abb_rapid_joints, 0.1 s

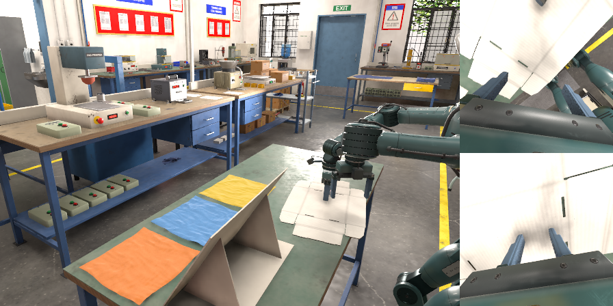R joints 83 19 -108 77 -92 68 -130, 504 -80 17, 0 0 -100, 17 -99 0, 50. L joints 95 26 -106 109 89 -76 27, 391 62 111, 0 0 -100, -83 -55 0, 110. Torso joints 402. Base. Camera 214 1141 621, 50 -80 -33, -84 -54 1
T_ROB_R: MoveAbsJ [83.3,18.9,-108.4,77.3,-91.9,68.5,-130.0], vmax, fine, tool0;
T_ROB_R: g_MoveTo 50.0;
T_ROB_L: MoveAbsJ [94.6,25.9,-105.9,109.4,89.4,-75.8,26.7], vmax, fine, tool0;
T_ROB_L: g_MoveTo 110.0;
Set_torso [401.9];
Set_base [0.0,0.0,0.0];

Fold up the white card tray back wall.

T_ROB_R: MoveAbsJ [83.3,19.0,-108.4,77.4,-91.9,68.5,-129.9], vmax, fine, tool0;
T_ROB_L: MoveAbsJ [93.6,24.3,-108.1,109.5,87.6,-73.5,20.2], vmax, fine, tool0;
Set_base [-0.1,0.1,0.0];
